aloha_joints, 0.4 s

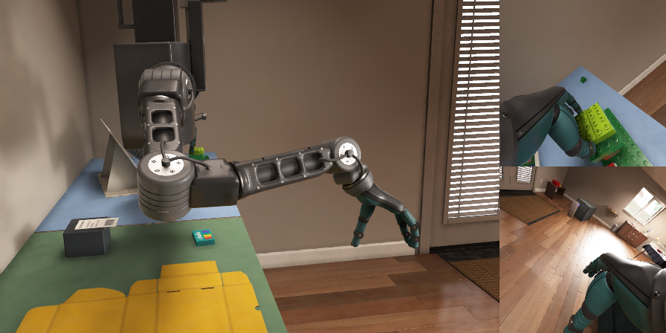R joints 0 65 -6 114 48 -61 28, 506 -406 926, 0 0 -100, 100 0 0, 96, tips 15 -12 123, 21 106 124, 4 106 125, -13 107 122. L joints -36 18 82 103 25 -76 24, 12 795 906, 0 0 -100, -1 -100 0, 38, tips 15 -12 124, 15 -84 125, 6 -44 63, -10 -43 56. Torso joints 455. Base. Camera 188 -1369 1334, 4 97 -23, 100 -4 -3
[-0.620, 0.308, 1.438, 1.806, 0.440, -1.332, 0.420, 0.39, 0.015, -0.012, 0.124, 0.015, -0.084, 0.125, 0.006, -0.044, 0.063, -0.010, -0.043, 0.056, -0.007, 1.131, -0.105, 1.989, 0.838, -1.067, 0.485, 1.00, 0.015, -0.012, 0.123, 0.021, 0.106, 0.124, 0.004, 0.106, 0.125, -0.013, 0.107, 0.122, 0.455, 0.000, 0.000, 0.000]

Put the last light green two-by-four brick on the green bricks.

[-0.611, 0.270, 1.415, 1.809, 0.423, -1.301, 0.420, 0.23, 0.019, -0.053, 0.113, 0.019, -0.043, 0.114, 0.006, -0.045, 0.063, -0.010, -0.043, 0.056, -0.011, 1.136, -0.099, 1.988, 0.844, -1.065, 0.481, 1.00, 0.015, -0.012, 0.123, 0.021, 0.106, 0.124, 0.004, 0.106, 0.125, -0.013, 0.107, 0.122, 0.454, 0.000, 0.000, 0.000]
